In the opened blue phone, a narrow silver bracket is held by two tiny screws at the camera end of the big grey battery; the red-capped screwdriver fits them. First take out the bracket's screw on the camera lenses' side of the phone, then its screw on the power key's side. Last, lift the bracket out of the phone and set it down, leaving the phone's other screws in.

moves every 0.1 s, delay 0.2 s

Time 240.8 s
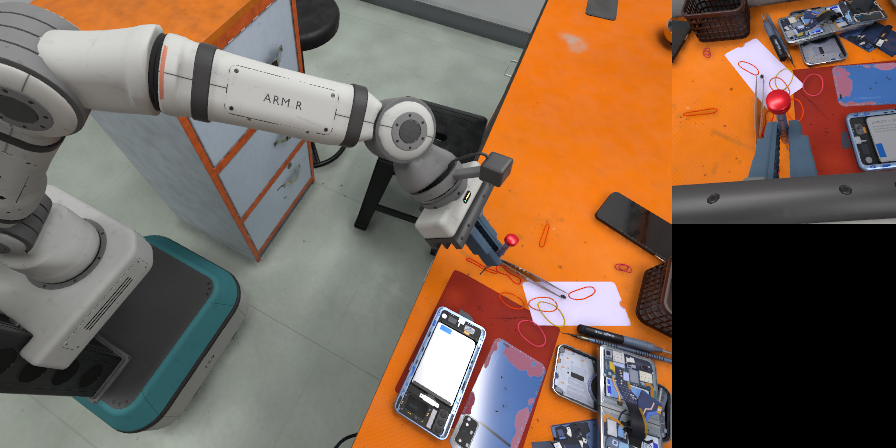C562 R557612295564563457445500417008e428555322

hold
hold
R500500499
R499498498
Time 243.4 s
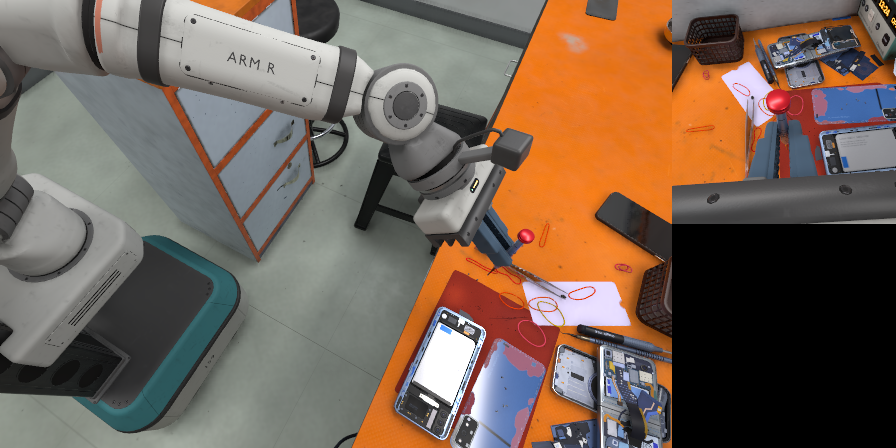C562 R553596289564564457445500417008e424540320

hold
hold
hold
hold
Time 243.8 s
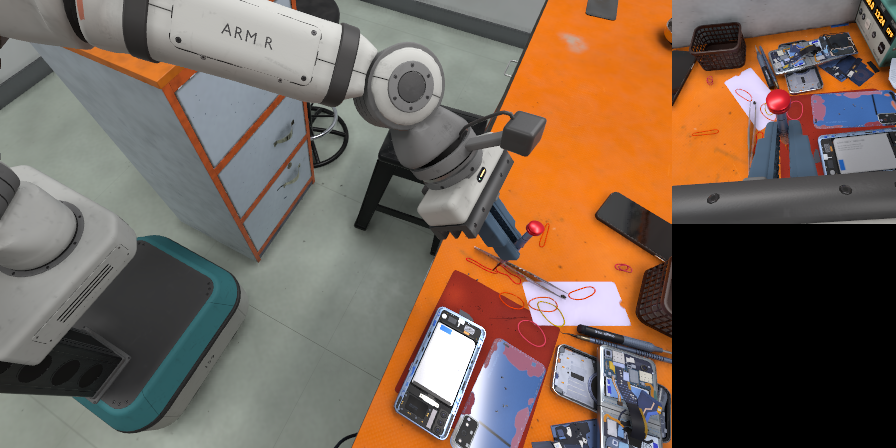C562 R554593289564564457444500417008e425534320

R501501499496498503500
R502503499492495507500
R503506499487491512500
R504508499483488516500
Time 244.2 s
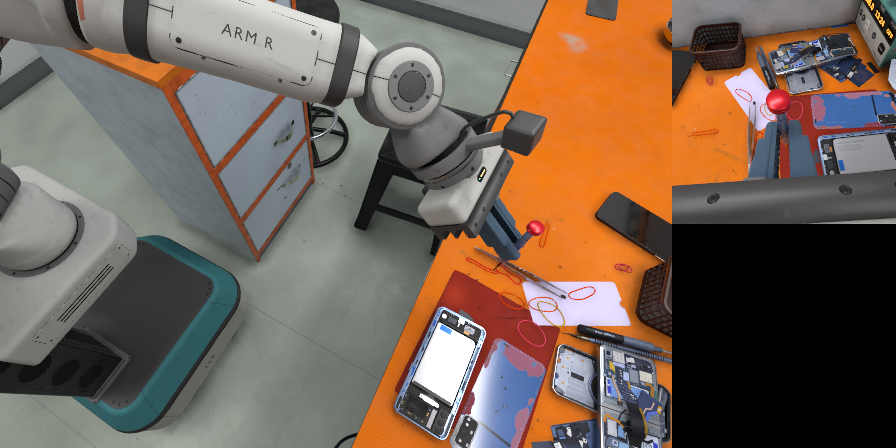C562 R554592289564564457445498416008e425534320

R504511499480485520500
R504513499479484523500
R503513500479483525500
R502514501480482526500
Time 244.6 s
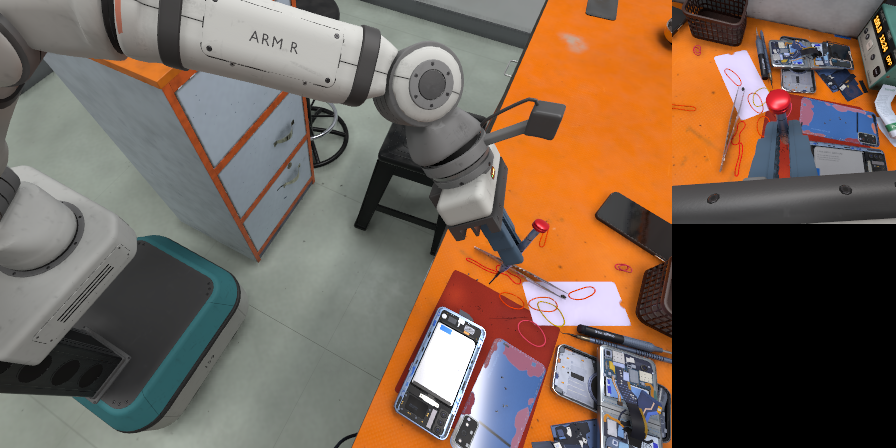C562 R555596289557567452464468412008e430539321

R500514502481481526500
R499514502482481527500
R498514503483480528500
R498515505485480528500
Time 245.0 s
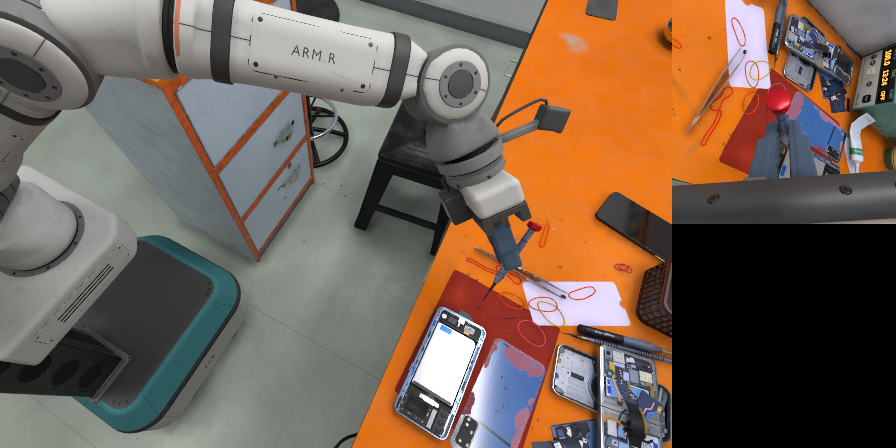C562 R556602289543571445509436424008e439550323

R496515505487480528500
R495516506488480529500
R494516506489480529500
R494517507490479529500
